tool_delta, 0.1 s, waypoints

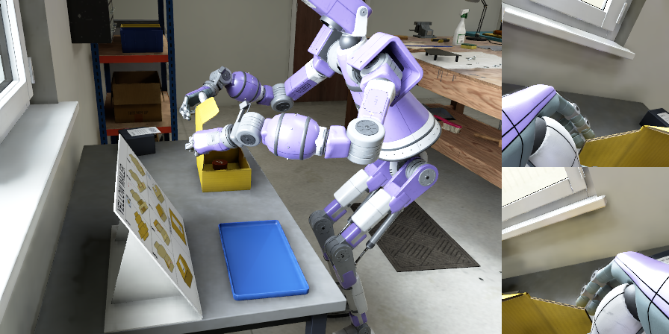R -186 482 1620, 11 59 -80, -99 -1 -15, 31, tips 15 24 124, 23 69 125, 6 70 125, -10 40 66. L -128 482 1306, -18 59 79, 98 1 21, 30, tips 15 -24 124, 24 -70 125, 6 -70 125, -10 -40 66. Base. Camera 655, 1 39 92, 100 -2 0

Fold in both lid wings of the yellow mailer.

R499500499501499500488t500507500i500492500m500494500r500500500 L499500500500500499485t500492500i500508500m500508500r500499499 B500501500
